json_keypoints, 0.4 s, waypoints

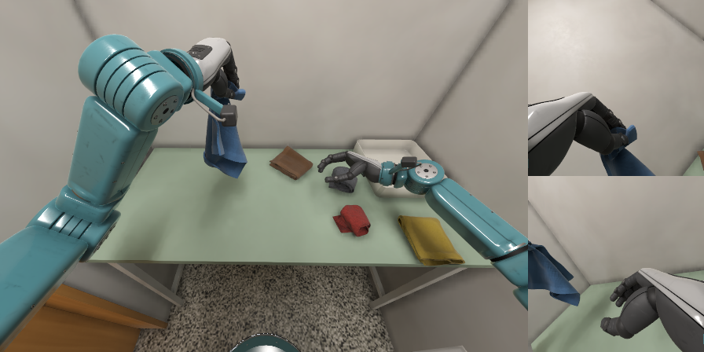R 512 -216 985, -11 94 -32, 99 11 -1, 32, tips 15 23 124, 21 70 125, 4 70 125. L 553 24 1213, 63 -22 -74, -70 25 -67, 2, tips 16 -35 125, 22 -52 126, 6 -52 127. Base. Head -5 46. Camera 148 -7 1366, 69 -6 -72, -9 -100 0
{"right": {"points": [524.5, -328.7, 1022.8, 485.9, -218.4, 984.9, 537.8, -212.8, 984.4], "thumb": [14.9, 23.2, 124.1], "index": [20.9, 70.4, 125.2], "middle": [4.2, 70.3, 125.3]}, "left": {"points": [477.3, 49.9, 1302.0, 545.3, 26.9, 1205.2, 561.1, 21.4, 1220.2], "thumb": [15.8, -34.7, 124.6], "index": [21.7, -51.7, 126.1], "middle": [6.5, -52.4, 127.4]}, "base": [0.0, 0.0, 0.000], "head": [-0.088, 0.803]}

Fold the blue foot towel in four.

{"right": {"points": [551.7, -285.9, 1008.2, 506.7, -174.0, 985.2, 558.3, -165.6, 984.4], "thumb": [15.0, 22.9, 124.1], "index": [20.9, 70.5, 125.2]}, "left": {"points": [474.6, 47.2, 1311.4, 541.7, 17.4, 1215.9, 555.1, 11.2, 1229.4], "thumb": [19.4, -69.8, 108.1], "index": [18.7, -27.0, 113.6], "middle": [5.2, -37.3, 119.0]}, "base": [0.1, -0.1, 0.000]}
